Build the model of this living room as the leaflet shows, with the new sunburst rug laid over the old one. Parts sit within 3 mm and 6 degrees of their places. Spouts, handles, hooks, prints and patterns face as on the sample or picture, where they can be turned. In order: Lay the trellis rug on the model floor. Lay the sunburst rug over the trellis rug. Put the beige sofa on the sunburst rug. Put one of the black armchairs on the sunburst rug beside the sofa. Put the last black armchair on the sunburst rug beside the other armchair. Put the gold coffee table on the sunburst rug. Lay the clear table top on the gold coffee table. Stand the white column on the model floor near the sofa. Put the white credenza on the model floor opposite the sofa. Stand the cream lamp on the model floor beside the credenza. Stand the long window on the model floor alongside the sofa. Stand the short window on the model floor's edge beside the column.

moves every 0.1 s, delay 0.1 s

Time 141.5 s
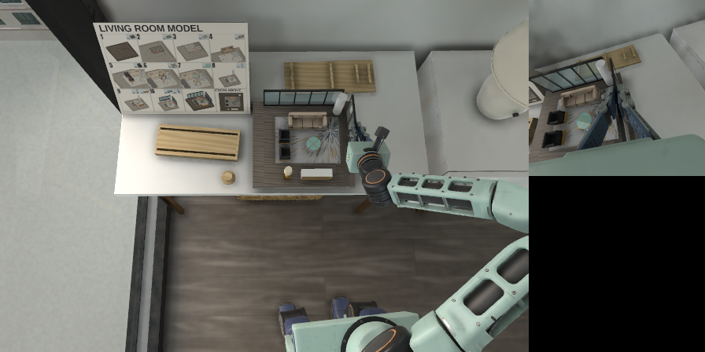C575 R566758353501562579600499500005e624657267

R500506498505500501500
R500504498504500500500
R500503498503500500500
R500502499
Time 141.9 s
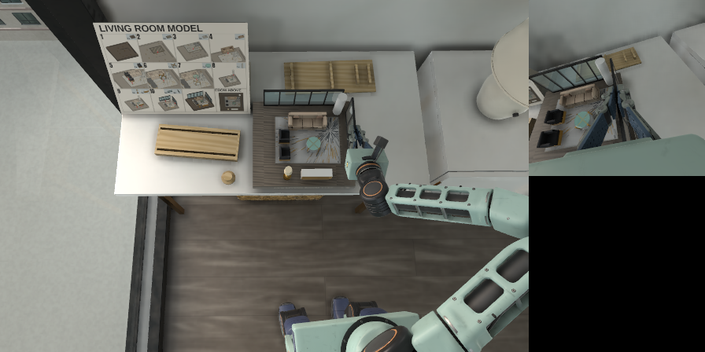C575 R566761352501557582600500500005e626662267

hold
hold
R500501500500500500516
hold
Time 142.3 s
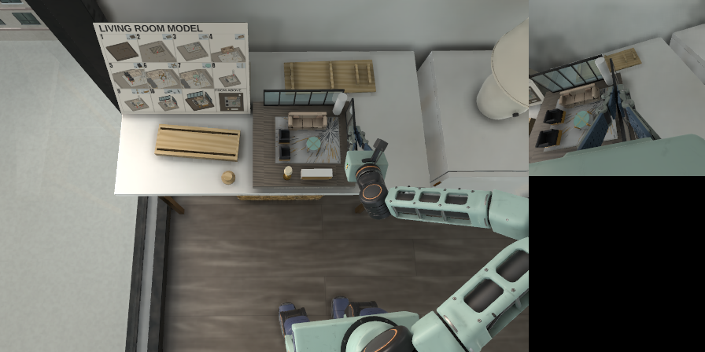C575 R566761352501556583600500500005e627664267

hold
hold
R500497499
R500493496
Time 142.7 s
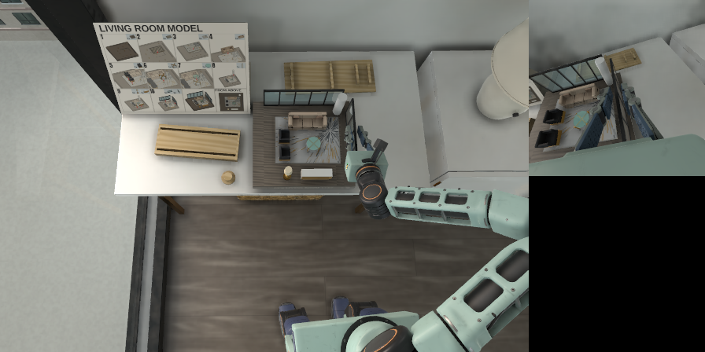C575 R566761352501556583600500500022e627664267

R500487493
R500482490
R500478488
R500475487
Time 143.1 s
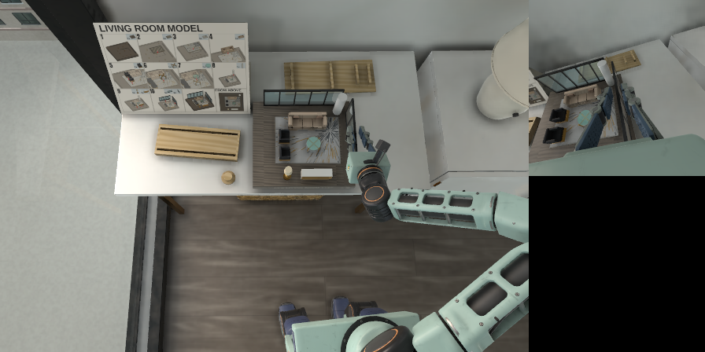C575 R566755348501556583600500500022e627657263

R500474488500500500509
R500475489
R500476490500500500519
R500477491
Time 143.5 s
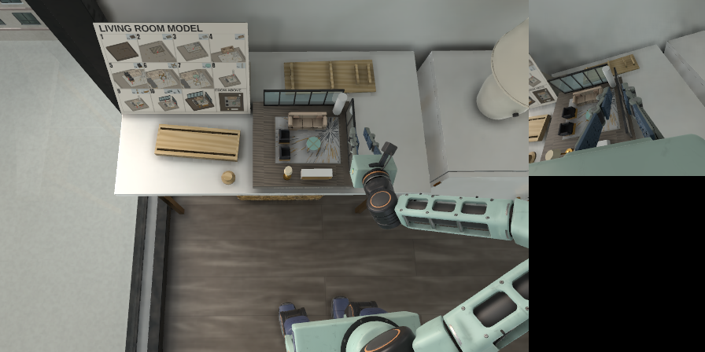C575 R566745343500556583600500500030e627648258

R500476491500500500509
R501476492
R500479492
R500485494
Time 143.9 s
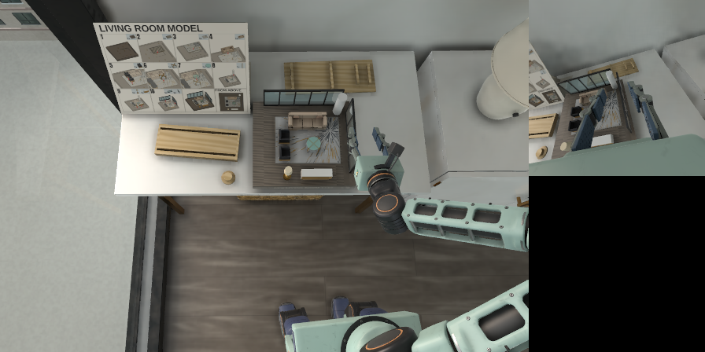C575 R566734340500556583600500499050e625637251

R500491496e494487493
hold
R500499500
hold
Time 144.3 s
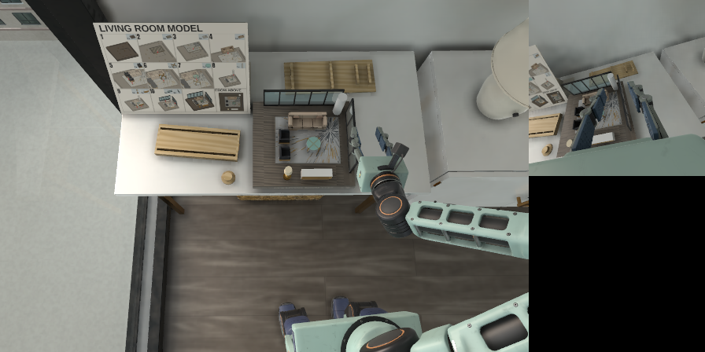C575 R566730338500556583600500499050e622631247

hold
hold
hold
hold
